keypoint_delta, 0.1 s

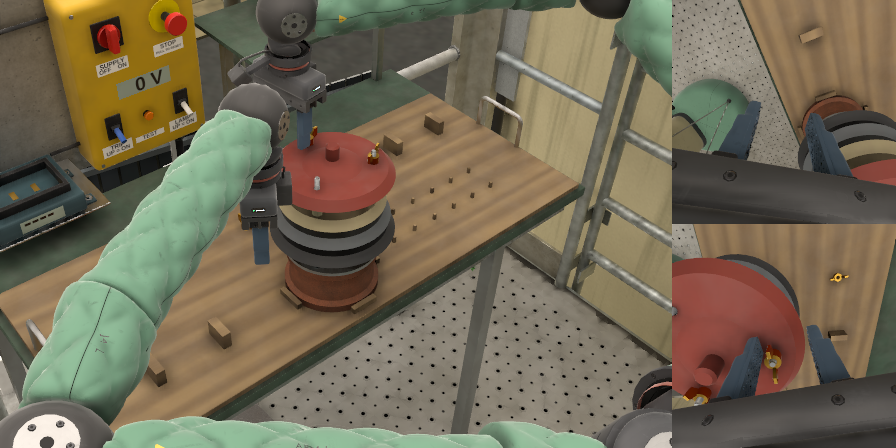R -62 755 1074, 0 100 0, -75 0 66, 46. L -95 789 857, 0 100 0, -10 0 100, 46. Base. Camera 1043, 1 66 75, 100 -1 0

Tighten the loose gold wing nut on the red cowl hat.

R483500510503499503500500499 L499500500 B500500500
